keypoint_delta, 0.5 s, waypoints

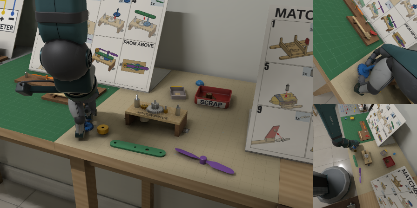R -150 368 580, 0 100 0, 4 0 100, 20, tips 17 22 107, 17 70 108, 7 44 68. Base. Camera 364, 1 46 89, 100 -2 0

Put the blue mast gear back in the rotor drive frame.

R500461501501500514500500484t500503499i501495499m500500496
